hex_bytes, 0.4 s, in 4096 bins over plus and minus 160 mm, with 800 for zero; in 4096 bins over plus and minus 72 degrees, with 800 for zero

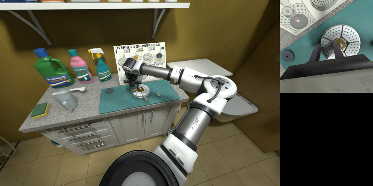R -41 435 524, 3 91 40, 100 1 -10, 39. Camera 500, 0 70 72, 100 0 0

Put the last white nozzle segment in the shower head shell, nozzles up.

7BE8038937FB80E80EAFC
